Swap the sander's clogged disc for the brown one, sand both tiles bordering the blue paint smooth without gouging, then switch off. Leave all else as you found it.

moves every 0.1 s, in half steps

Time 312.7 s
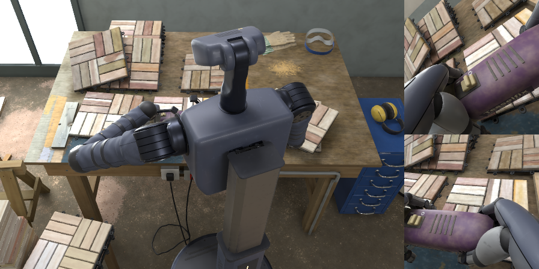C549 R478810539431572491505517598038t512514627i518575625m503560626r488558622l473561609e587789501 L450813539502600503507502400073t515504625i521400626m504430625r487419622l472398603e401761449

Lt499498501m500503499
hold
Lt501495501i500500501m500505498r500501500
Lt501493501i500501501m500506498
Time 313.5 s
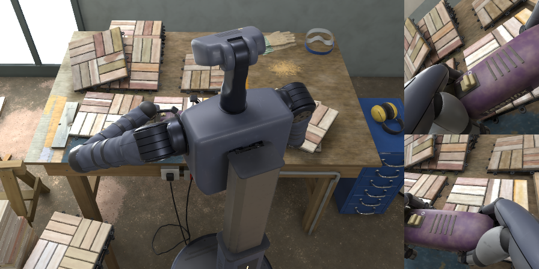C549 R478810539431572491505517598038t512514627i518575625m503560626r488558622l473561609e587789501 L450813539502600503507502400068t515500626i520403627m504430625r487419622l472399604e401761449

Lt500494501i500502500m501506498l500499500
Lt500493501i500502500
Lt500492501i500502501
Lt500491501i500502501m500508498l500502501
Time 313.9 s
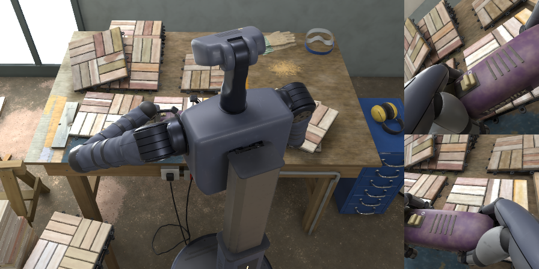C549 R478810539431572491505517598038t512515627i518575625m503560626r488558622l473561609e587789501 L450813539502600503507502400065t515497626i520405627m504430625r487419622l472399604e401761449

Lt500490502i500503501l500502501
Lt500490501m500509497l500502501
Lt500488501i500503500m500510496l500503501
Lt501484501
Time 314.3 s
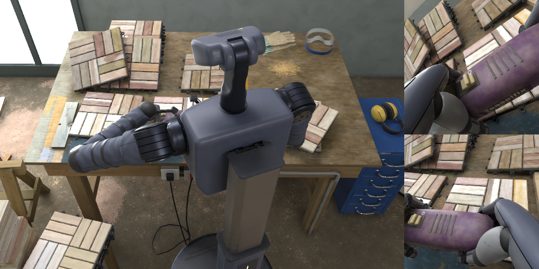C549 R478810539431572491505517598038t512515627i518575625m503560626r488558622l473561609e587789501 L450813539502600503506503400061t515495626i520408628m504430626r487419622l472401605e401761449

Li500503501m500511496
Lt500487501i500502501l500503501
Lt499492501m500507498l500502501
Lt500499501i500501500m500502500l501500500
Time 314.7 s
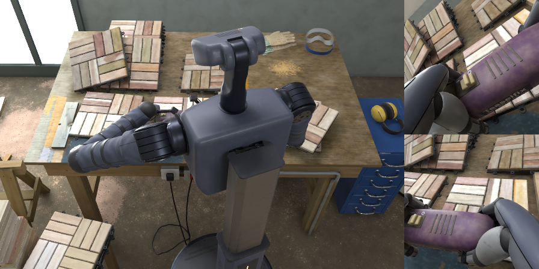C549 R478810539432572491505517598038t512515627i518575625m503560626r488558622l473561609e587789501 L450813539502600503506503400061t515495626i520409628m504430626r487419622l472402606e401760449

Lt500501500i500499500m500499500r500499500l500498499
Lt500499501i500498500m500497500r500497500l500497498
Lt501497500i500497499m500496499r500496500l500497498
Lt500501500i500496499m500493499r500492500l500496498
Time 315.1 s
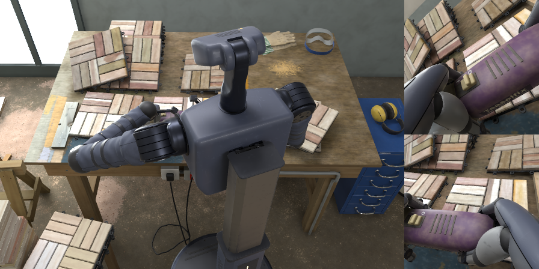C549 R478810539432572491505517598038t512515627i518575625m503560626r488558622l473561609e587789501 L450813539502600503506503400071t515502626i520407628m504426626r487416622l472400605e401761449

Lt501505499i500491498m500484499r500483500
Lt500509498i501487497m500477500r500484500l500496498
Lt501509498i501486496m500479500l500497498
Lt501507498i500492498m500487500l500501500
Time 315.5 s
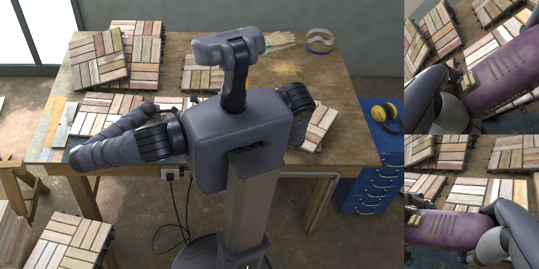C549 R478810539431572491505517598038t512514627i518575625m503560626r488558622l473561609e587789501 L450813539502600503507502400096t515512623i521394624m504402626r487399622l472397603e401761449

L502500498t501505498i500498499l500502501
L502504498t501499501i500502501
L502508498t500497501i500510502m501504500r500504500
R502488496501498512500 Li500510502
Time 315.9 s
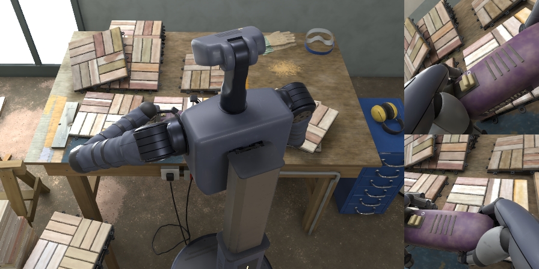C549 R478810539431572491504517598038t512514627i518575625m503560626r488558622l473561609e587789501 L450814539502600503507503400096t516514622i521399625m504401626r487401622l473400604e401761449

Lt499497501m500504500r500504500
R502486498 Li500504500m500504500r500504500
Li500504500m500504500r500504500
Lm500504500r500504500
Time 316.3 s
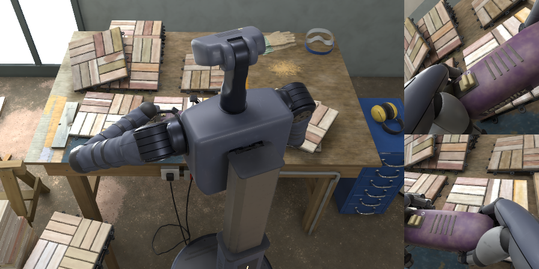C549 R478810539432573491504517599038t512514627i518575625m503560626r488558622l473561609e587789501 L450814539502600503507503400093t515514622i521406626m504406626r487406622l473400604e401761449

Li500504500m500505500r500504500
Lm500505500r500504500
Li500504500m500505500r500504500
Li500503500m500505500r500504500
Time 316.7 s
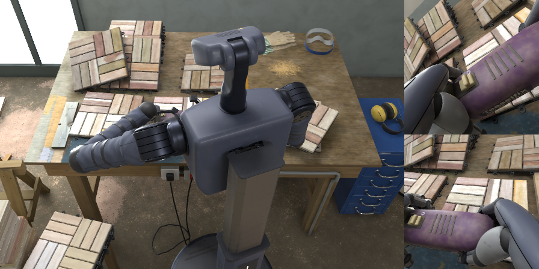C549 R478810539432573491504517599038t512514627i518575625m503560626r488558622l473561609e587789501 L450814539502600503507502400088t515514622i521410626m504412626r488410622l473400604e401761449

Li500504500m500505500r500504500
Li500503500m500505500r500504500
Li500504500m500505500r500505500
Li500504500m500505500r500505500
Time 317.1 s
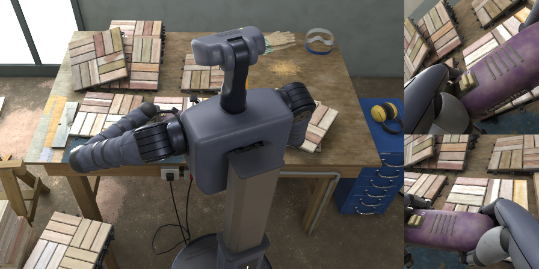C549 R478810539432573491504517599038t512514627i518575625m503560626r488558622l473561609e587789501 L450814539502600503507502400082t515514622i521415626m504418626r488416622l473399604e401761449

Li500504500m500505500r500505500
Li500504500m500505500r500505500
Li500504500m500506500r500505500
Li500504500m500506500r500505500
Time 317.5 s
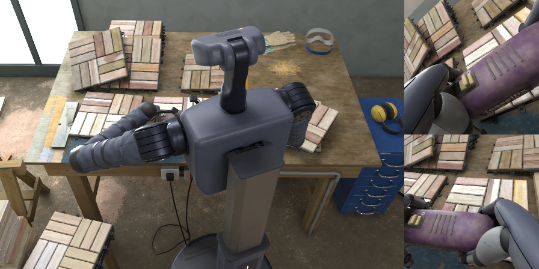C549 R478810539432573491505517599038t512514627i518575625m503560626r488558622l473561609e587789501 L450814539502600503507502400076t515514623i521420626m504425626r488422622l473399604e401761449

Li500505500m500506500r500505500
Li500505500m500506500r500505500
Li500506500m500506500r500505500
Li500506500m500506500r500501500
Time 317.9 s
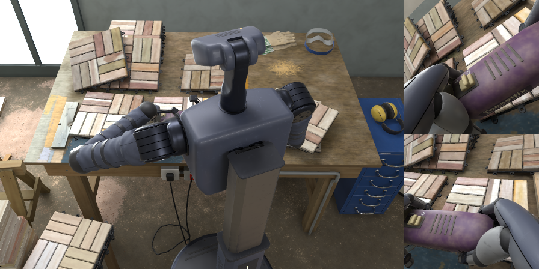C549 R478810539432572491504517599038t512514627i518575625m503560626r488558622l473561609e587789501 L450814539502600503507502400070t515514622i521426626m504432626r488426622l472399604e401761449

Li500506500m500506500
Li500506500m500501500
Lt500491503i500502500m500502499r500501499l500501500
L500502498t500480505i500506499m500504498r500503499l500501501
Lt501466505i500513496m500508497r500504499l500502501
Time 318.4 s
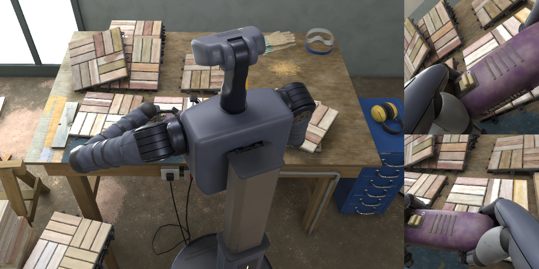C549 R478810539432572491504517598038t512515627i518575625m503560626r488558622l473561609e587789501 L450814539503600503507503400067t515513623i521428626m504433626r488425622l473400605e401761449

Lt501456503i499520494m500512495r500505499l500502501
Li499521494m500514495r500507499l500501501
Li500519495
Li500518495l500502501
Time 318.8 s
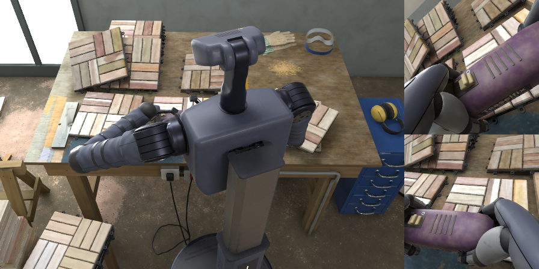C549 R478810539432572491505517598038t512515627i518575625m503560626r488558622l474561609e587789501 L451814539503600503506503400044t516491626i521431625m504433626r487426622l472400605e401761449

Lt499477500r501507498l500504502
hold
R500492496502498504500t503513499i501485497m501491496l499500500
Rt501503500i500496500m500498499l499500500
Rt500499500i500501500m500501500r500501500l500501500 Lt498477500l501503501
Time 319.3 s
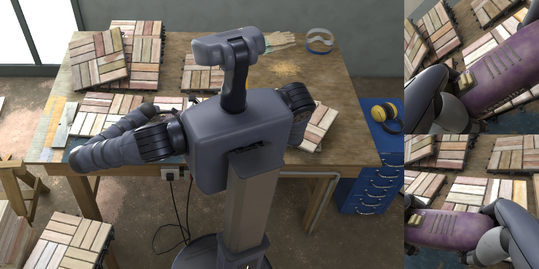C549 R478810539433574490504517598041t511514627i518577626m502562627r488559622l473561609e586789502 L450815539503600503506503400045t516492626i521431624m504433626r488425622l472401605e401761449

Rt500497501i500502500m500502500r500503500l501503500
R504494496t500497500i501502499m501502499r500504500l501504500
Rt501494500i501504499m501503498r500507500l500507500 Li500517496r500507499l501504502
Rt504487498i502518499m502518498r500520499l500515501
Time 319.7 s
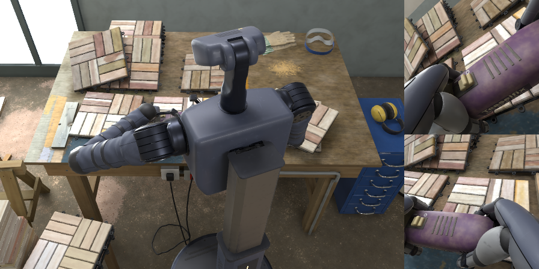C549 R478810539432572490503517598055t511507627i518583625m501571628r487565622l474567609e587789502 L450816539503600503506503400045t515492626i521431625m504433626r487425622l472402606e401761449

Rt505480496i503518499m502520496r500530498l498523500
Rt505479495m502529494r501524500l499524498
Rt502489497i502502500m504523495r500518499l499517497 Lt497477500r501508498l501502501
R510498497t500497499i501502501m502516499r500513500l500512495
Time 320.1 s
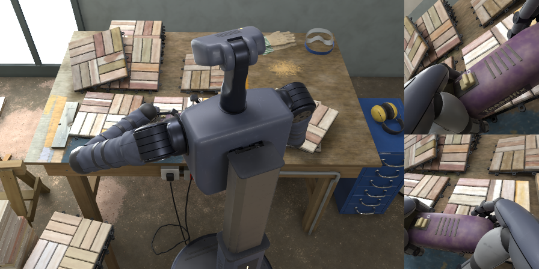C549 R478809539430571490503517599096t516487623i521599625m505602622r488595622l473593608e588789501 L450816539502600502507502400045t515492626i521430625m503433626r487426622l472401605e401762449

R524480501m501503502l500509496
R542460503m499497503r500505500
R560442505
R573432511l499502499e563466526
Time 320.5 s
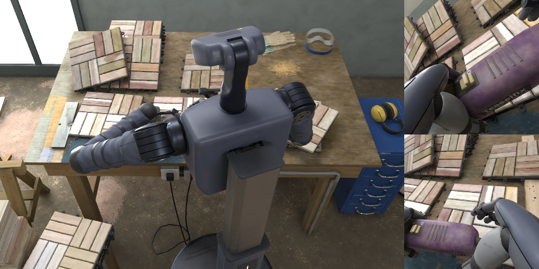C549 R488799540430571491504516599096t515488623i521601625m504601625r488602622l473601604e595787503 L450816539502600503507502400046t515492626i521430625m503433626r487426622l473401605e401762449

R581432515502494498500t500501501
R586440520505490495500t500503501
R590448527507486493500t500504501
R589454533509484491500
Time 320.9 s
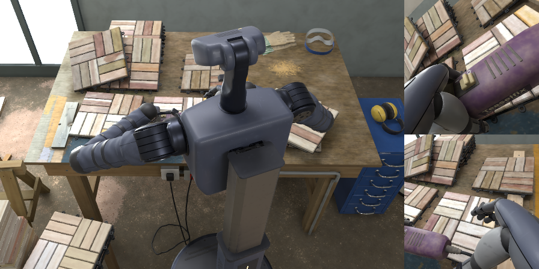C549 R507787546434575488496512599095t515491624i521601625m504601625r488602622l472601604e613774509 L450816539502600503507502400046t515492626i521430625m503433626r487426622l473401605e401762449

R590460537509482489500e596400519 Lt496477499i500517496m501513495r501507499l500503501
R592464539509480489500e595384511
R592466539511478489500
R592468537511478489500 Lr501508498l500504502
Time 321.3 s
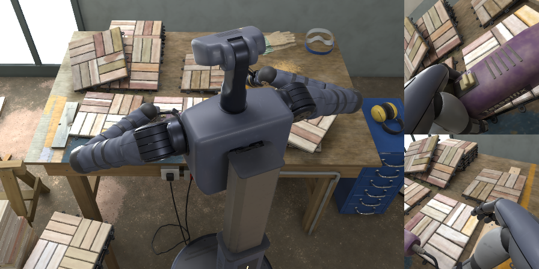C549 R527780555443581485481505598094t515492624i521601625m504601625r488602622l472601604e634750511 L450816539502600503507502400044t515491626i521431625m504434626r487426622l472401605e401762449

R592466537509480489500
R587466534509482489500
R571472528509484491500
R552480520507490495500
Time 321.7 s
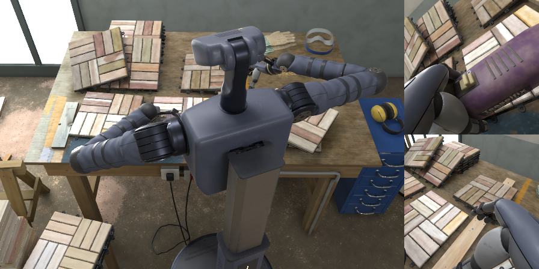C549 R544773562452586484469500595094t515492624i521601625m504601625r488602622l472601604e645723507 L450816539502600503507502400044t515491626i521431625m504434626r487426622l472401605e401762449

R527490509502496496500
hold
Li500516496m501512495l500502501
hold
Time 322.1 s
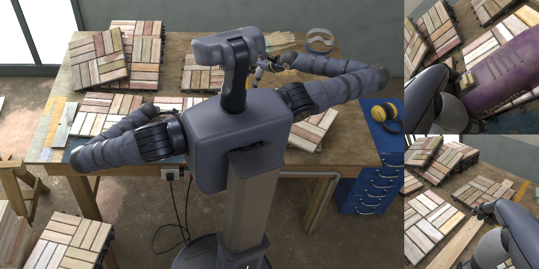C549 R546773563453587484468500595094t515492624i521601625m504601625r488602622l472601604e645719506 L450816539502600503507502400044t515491626i521431625m504433626r487426622l472401605e401762449

hold
hold
R502500496
R504502496
Lt498478499i499515496l499502501
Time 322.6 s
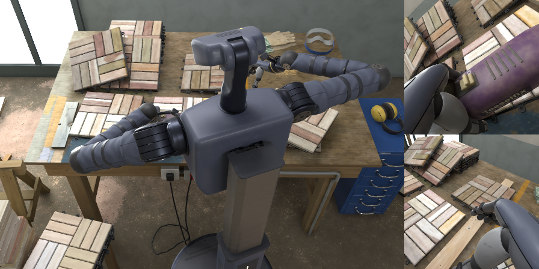C549 R547773563453587484468500595094t515492624i521601625m504601625r488602622l472601604e645718506 L450816539502600503507502400044t515491626i521431625m504433626r487426622l472401605e401762449

hold
hold
hold
L502490498502508500500
L500490500504518502500
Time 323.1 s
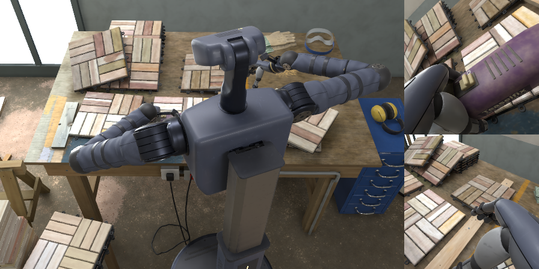C549 R547773563453587484468500595094t515492624i521601625m504601625r488602622l472601604e646718506 L450816539501600503502503400043t515490626i520431625m504434626r487426622l472401605e401761449

L498490500506526503500
L498490500506532503500
L498492500505534505500
L500494500507534505500
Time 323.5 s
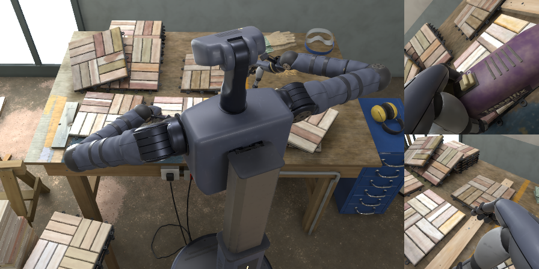C549 R547773563453587484468500595094t515492624i521601625m504601625r488602622l472601604e646718506 L450817540498600508478507403043t515490626i520431625m504434626r487426622l472401605e398758448

L500492500508534503500
L500492500506536503500
L498492500505536505500
L498492500505534505500
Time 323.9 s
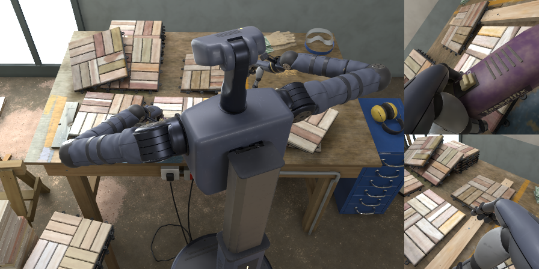C549 R547773563453587484468500595094t515492624i521601625m504601625r488602622l472601604e646718506 L449817541497599513452510413043t515490626i520431625m504434626r487426622l472401605e396752449

L500492498506534503500i501514497r501507499l501502501
L500492500506534503500e486460518
L498492500505534505500
L498492500505534505500
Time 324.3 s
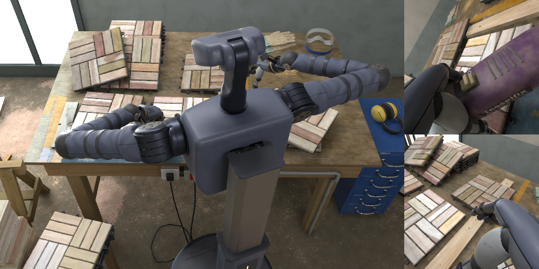C549 R547773563453587484468500595094t515492624i521601625m504601625r488602622l472601604e646719506 L448818541497598520430512430043t515490626i521431625m504434626r487426622l473400605e393746452

L498492498504534504500
L498492500504534504500
L498492500505536505500t499478500m500511496l499501501
L500494500505536505500
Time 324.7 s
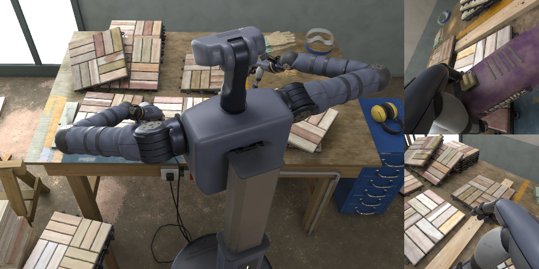C549 R547773563453587484468500595094t515492624i521601625m504601625r488602622l472601604e646718506 L447819542498597525413511451044t515491626i521431625m504433626r488426622l473400605e393743455

L500494498504536504500
L500492498504536504500
L498492500505536505500
L498492500505534505500
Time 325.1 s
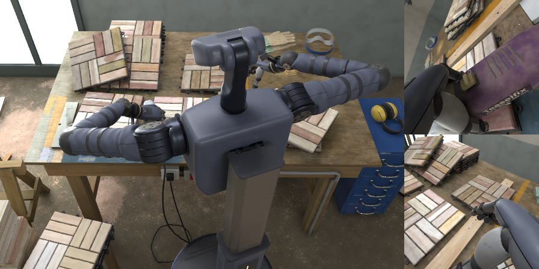C549 R547773563453587484468500595094t515492624i521601625m504601625r488602622l472601604e646718506 L447819543502595530403510477044t516491626i521430625m504433626r487426622l472400605e395747457

L498494498504534504500e508500519
L498494500503536506500
L498492502505536507500
L498494500503534506500
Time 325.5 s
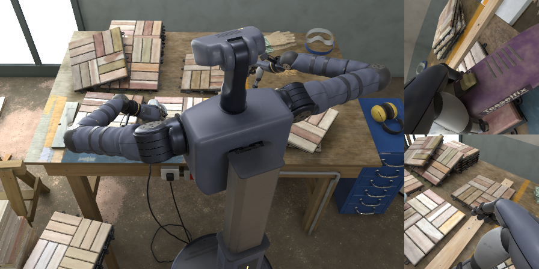C549 R547773563453587484468500595094t515492624i521601625m504601625r488602622l472601604e646718506 L447820544507594534400506505044t516491626i521430625m504433627r487426622l472400605e398748461

L498496498503534506500
L496500498503534506500
L498522500503528506500
L498544500502520504500t497478499i499516496l500502501
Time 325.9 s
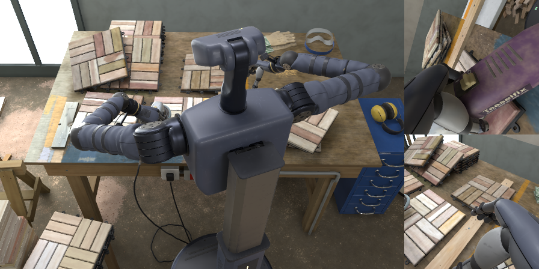C549 R547773563453587484468500595094t515492624i521601625m504601625r488602622l472601604e646718506 L446825544511593536404501528044t516491626i521430625m504433627r487426622l472400605e401751465

L500548496500512502500e522516519
L500534498
L500518496
L501506494
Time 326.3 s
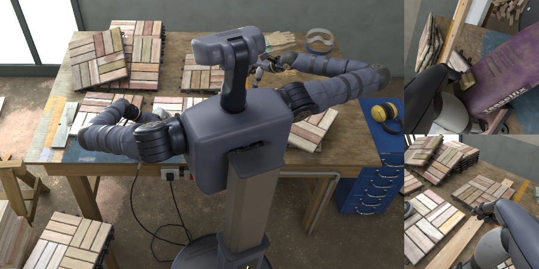C549 R547773563453587484468500595094t515492624i521601625m504601625r488602622l472601604e645718506 L446833544513593536405501531043t516490626i520430625m504433627r487426623l472401605e406755468

L501502494
L500502496498500502500
L498502496
hold
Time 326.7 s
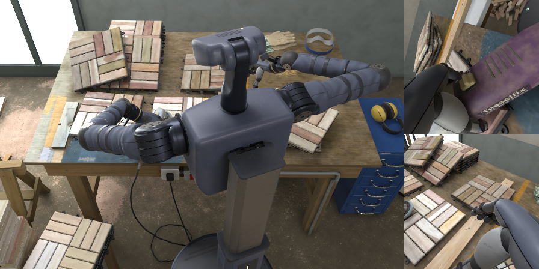C549 R547773563453587484468500595094t515492624i521601625m504601625r488602622l472601604e645718506 L446833544512593535405501531043t515490626i520430625m504433626r487426623l472400605e406755469

hold
Lt497481500i500514497m501510496r501507499l500501501
Lt499491500i500506499m500505498r500503500l500501500
Lt500501500i500500501m500499500r500499500l500499500
Lt500501500i500499500m500499500r500499500l500498499
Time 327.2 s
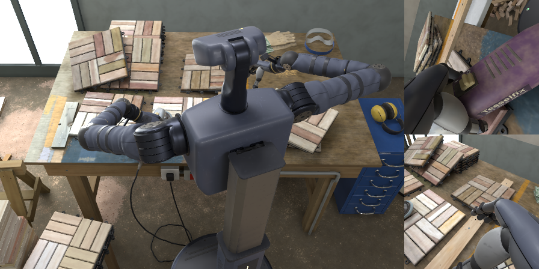C549 R547773563453587484468500595094t515492624i521601625m504601625r488602622l472601604e645718506 L446833544512593535405501531046t515491626i520428625m504432627r487425623l472401605e406755469

Lt500503501i500498500m500498500r500498500l500497498
Lt500503501i500498499m500497500r500497500l500497498
Lt501511499i500485500m500490499r501485499l500496498
Lt501515497i501472499m500472498r501481499l500499500
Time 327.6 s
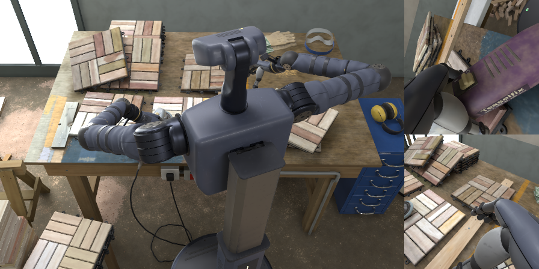C549 R547773563453587484468500595094t515492624i521601625m504601625r488602622l472601604e645718506 L446833544512593534405500531059t514499626i520422625m504427627r487419623l472397603e406754469

Lt502517495i501471497m500473498r501479498l501500500
Lt501514495i501487498r500489499l501500500
Lt501510496i501499500m500493499r500495499l500499499
L496484496t500501500i500502502m500494500r500496500
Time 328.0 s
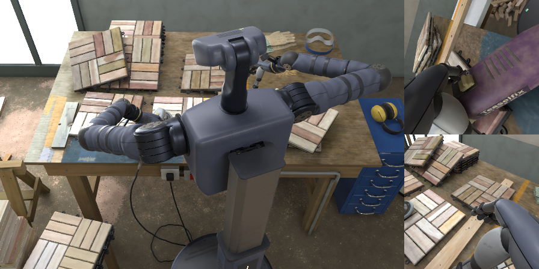C549 R547773563453587484468500595094t515492624i521601625m504601625r488602622l472601604e645718506 L446834544512593534405501531096t516517621i521398624m504400625r488400621l473397603e406755468

L493460487t500496502i500501502
L491432477i500498500
L490412469m500499500
L490402469e456448463
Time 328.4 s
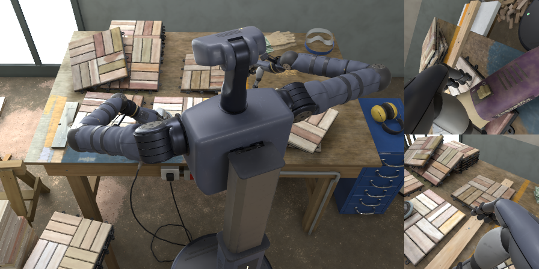C549 R547773563453587484468500595094t515492624i521601625m504601625r488602622l472601604e645718506 L444820539511593535405500531096t516513623i521398625m504396625r488396622l473398604e398748462

L491398473t499498500e462444467
L494398479t499497501e469450470
L495398487e477454477
L497396492l499497499e483456488
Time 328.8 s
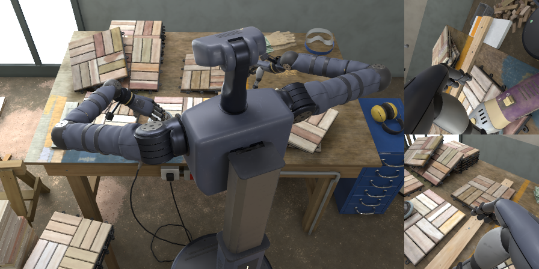C549 R547773563453587484468500595094t515492624i521601625m504601625r488602622l472601604e646718506 L443797534511593535405500531096t515511623i521398625m504396625r488396622l473398604e391737455

L498394496l499499499e487458492
L498410498e490464497
L500430500
L500460500
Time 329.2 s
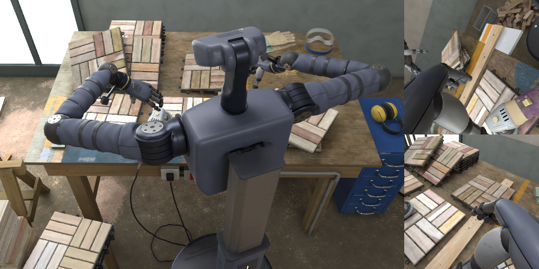C549 R547773563453587484468500595094t515492624i521601625m504601625r488602622l472601604e646718506 L443777533512593535405500531096t515510624i521398625m504396625r488396622l472398603e389729454

L500486500
L500498500
hold
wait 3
L500502502
